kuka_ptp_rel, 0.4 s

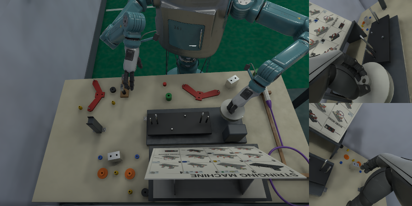R joints 84 18 -43 103 41 -116 51, 556 -110 318, 0 0 -100, 100 0 0, 96, tips 15 -12 123, 21 106 124, 4 106 125. L joints 76 80 -70 115 82 -52 5, 488 334 160, 0 0 -100, -87 50 0, 18, tips 15 -31 124, 24 -65 125, 6 -63 125. Torso joints 248. Base. Camera 961 187 972, -41 -24 -88, -34 93 -9

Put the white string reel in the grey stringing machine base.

L: PTP_REL {A1 -2.80, A2 -0.02, A3 -1.38, A4 -0.25, A5 -2.54, A6 4.04, A7 0.28}
L: GRIP(2.7)
